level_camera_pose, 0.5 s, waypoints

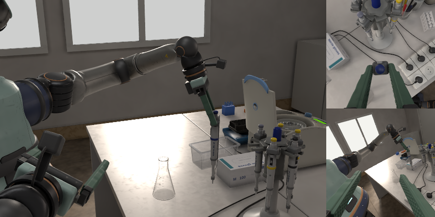R -143 267 569, 15 7 99, 89 43 -16, 80. L 148 387 1067, 37 93 -8, -20 0 -98, 32. Camera 733, 0 31 95, 100 1 0
R464567392515507599589543484080 L537597517537593492480500402032

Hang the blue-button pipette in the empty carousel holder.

L555605507538592503508500400020
